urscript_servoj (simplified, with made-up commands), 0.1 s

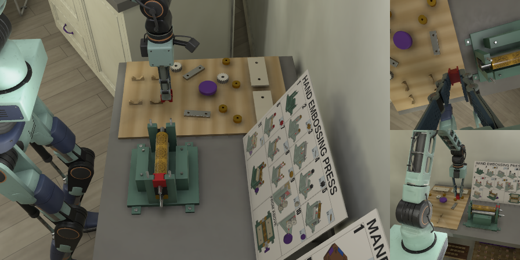R joints 6 22 -2 108 1 50 -9, 482 -60 172, 0 0 -100, 0 -100 0, 21. Torso joints 419. Base. Camera 575 -966 1046, -1 65 -76, 100 -2 -3
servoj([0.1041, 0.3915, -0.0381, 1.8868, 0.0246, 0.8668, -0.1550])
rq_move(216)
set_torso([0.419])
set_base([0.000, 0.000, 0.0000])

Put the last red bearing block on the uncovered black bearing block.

servoj([0.1834, 0.3647, -0.0599, 1.8641, 0.0262, 0.9190, -0.2542])
rq_move(236)
set_base([0.000, 0.000, -0.0001])
